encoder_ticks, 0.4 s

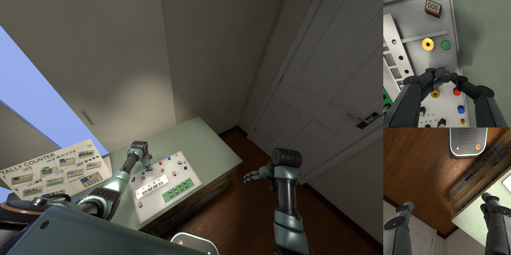R joints 9 5 106 5 -115 -88, 451 -259 1014, 0 0 -100, 0 100 0, 126, tips 0 -75 146, 12 74 147, -12 74 147. L joints 13 19 65 19 -79 -157, 470 401 840, 0 1 -100, 86 51 1, 9, tips 0 14 145, 12 -11 146, -12 -14 146. Torso joints 902. Base. Head 14 46. Camera 132 20 1664, 67 16 -72, 23 -97 0
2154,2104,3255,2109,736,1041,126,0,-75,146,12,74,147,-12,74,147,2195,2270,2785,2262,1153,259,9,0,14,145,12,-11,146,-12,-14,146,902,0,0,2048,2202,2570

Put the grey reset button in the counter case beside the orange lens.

2154,2104,3255,2109,736,1041,126,0,-75,146,12,74,147,-12,74,147,2185,2279,2832,2271,1116,271,0,0,-2,138,12,1,141,-12,-2,141,902,0,0,2048,2202,2570
